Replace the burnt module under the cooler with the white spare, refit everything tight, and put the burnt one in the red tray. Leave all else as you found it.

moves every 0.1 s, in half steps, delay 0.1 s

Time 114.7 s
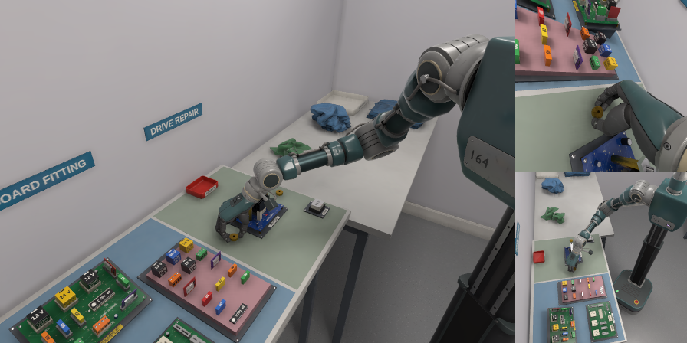C532 R482670423500600500403500475022t515527625i524566626m506564625r490543555l478542550e584603449

Rt500488500i500514499m500513500r500498506l501498505
Rt500485500i500515499m500516500r500499504l500498504
Rr500498504l501498506
Ri500504500r500499505
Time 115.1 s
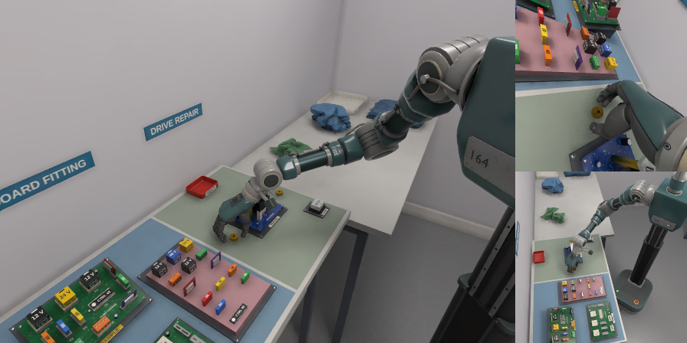C532 R482670423500600500403500475048t515515625i524579625m506577626r490541560l478540554e584603449

Rt500499499m500502500l501500504
Rl500500502
Rr500500502
R503492497
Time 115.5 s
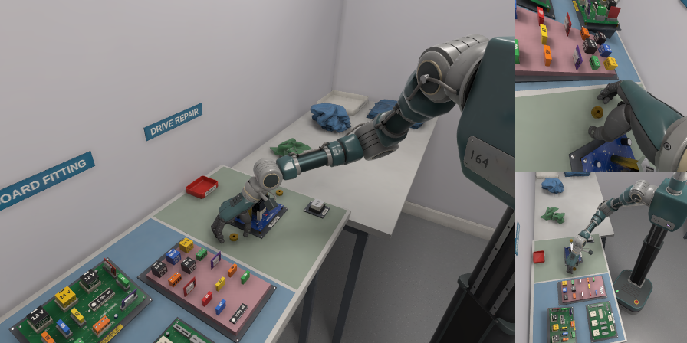C532 R482670423500600500403500475057t515511624i524584625m506583625r490540565l479539559e584603449

R503478497
R501460499500504500500
R503442500500514500500
R503424500500524500500
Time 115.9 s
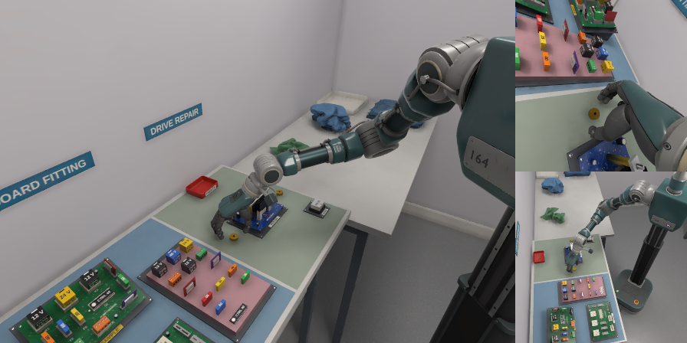C532 R482665423500600500403500477057t515511624i524583625m506583625r490540566l478539559e584602450

R506406500500538500500
R513402513500548500500
R528414537500556500500
R545438562501558499500
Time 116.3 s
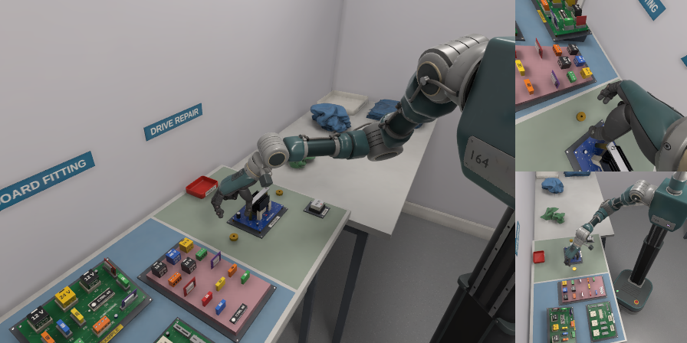C532 R484647425500600500400500505057t515511624i524583625m506583625r490540566l478539559e587603448

R556466580501558499500
R562494585500554500500
R560514587500546500500
R553530574501534499500
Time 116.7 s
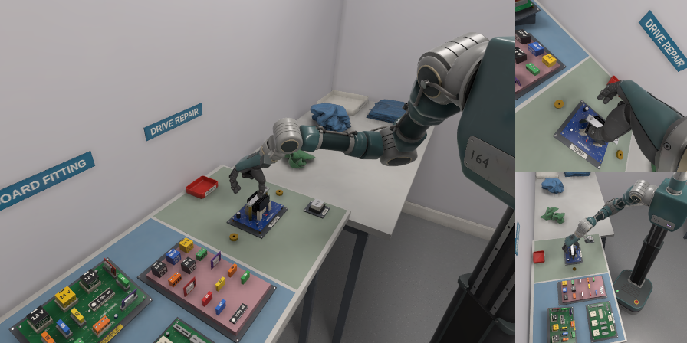C532 R494641441499600500410500543057t515511624i524583625m506583625r490540566l478539559e597605445

R535542550501518499500
R520548526
R507544510
R503540500
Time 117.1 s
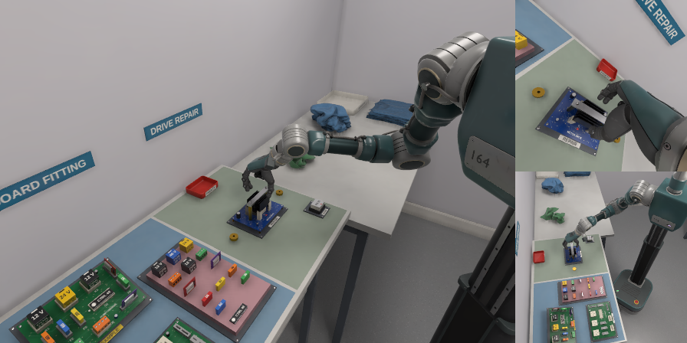C532 R501649451500600500415500553057t515511624i524583625m506583625r490540566l478539559e605606442

R500534497
R501526499
hold
hold
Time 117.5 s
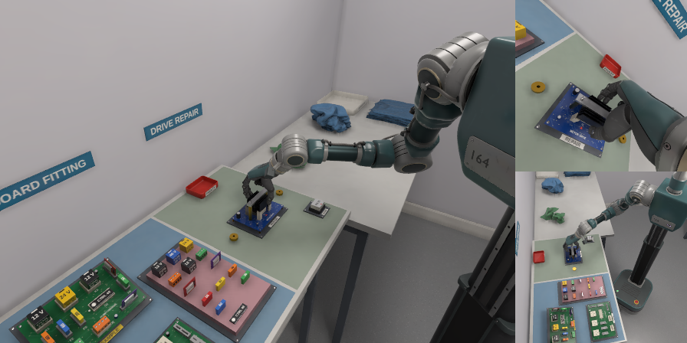C532 R501656451500600500415500553057t515511624i524583625m506583625r490540566l478539559e605608440

R500500497
hold
hold
R501498499
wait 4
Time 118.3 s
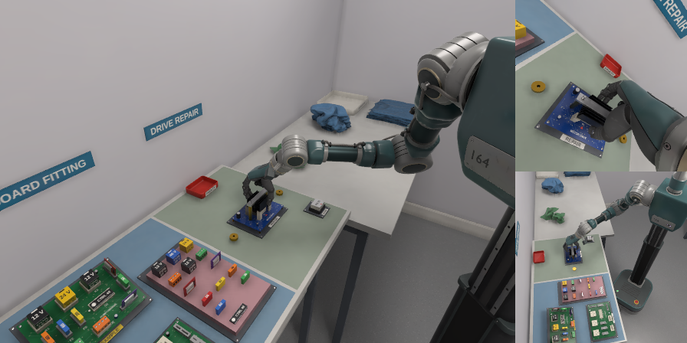C532 R501656451500600500415500553057t515511624i524583625m506583625r490540566l478539559e606608439

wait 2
R499500496500502500500t500506500i500495500m500495500
R500502494
Ri500495500m500495500
Rt500504500i500495500m500495500
Ri500495500m500495500
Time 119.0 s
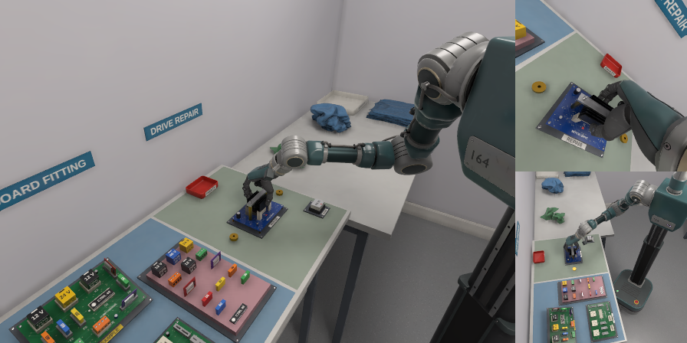C532 R501657450500600500416500554047t515516624i524579625m506578626r490540566l478539559e605608439

Rt500500501i500499500m500499500
Rt501510499i499496499m500495498r500500499l501500499
Rt502522496i499491498m500490497r500500497l501500497
Rt502529493i499486498m499487496
Ri499487498r500500497l501500497
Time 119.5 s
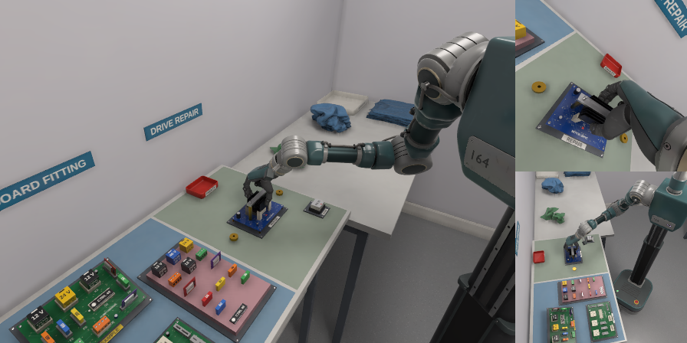C532 R501657450500600500416500554043t515518624i524576625m506576625r490540565l479539558e605608439

Rt502529492i499484497m499485496r500500497
R500496497r500500497l501501498
R500492497r500500497l500500498
R501486499
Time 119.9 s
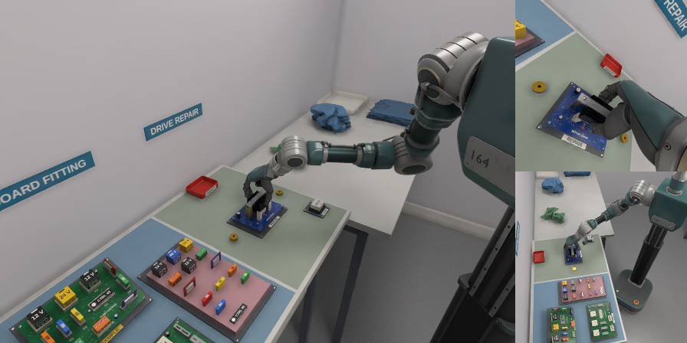C532 R501656450500600500416500554042t515518624i524576625m506576625r490540561l479539555e605608439

R501482499i498485497r500501497l500500498
R501482499
R500480497
R500480497r500501499l500501499
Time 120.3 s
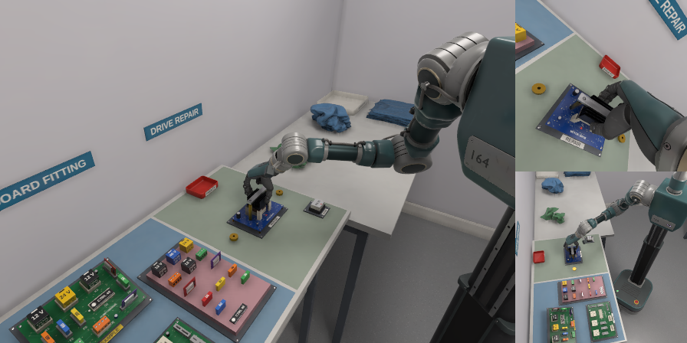C532 R501654450500600500416500554042t515519624i524576625m506576625r490540558l479539553e605608439

R501476499
R503474497
R501480499r499501499l500501499
hold
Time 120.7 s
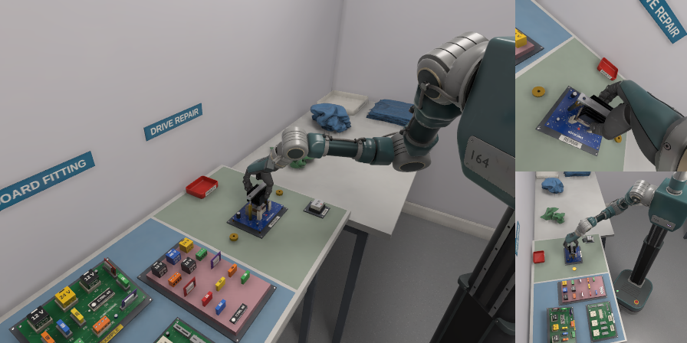C532 R501649450500600500416500554042t515519624i524576625m506576625r490541557l479540552e605607441

hold
Rr500502499l500501500
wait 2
R511506492
R523514483
